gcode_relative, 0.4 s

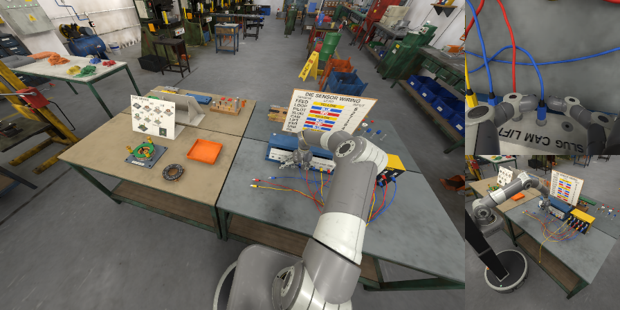R 754 -72 54, 5 -18 -98, 2 98 -17, 13, tips 0 -19 158, 30 124 157, 0 17 160, -30 122 160. Base. Camera 16 179 888, 64 19 -74, 29 -96 0

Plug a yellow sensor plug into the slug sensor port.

G91 G1 X-11.3 Y0.4 Z13.6 A0.6 B0.5 C0.0 S12.2
M100 (ring) 0.0 2.0 -1.2
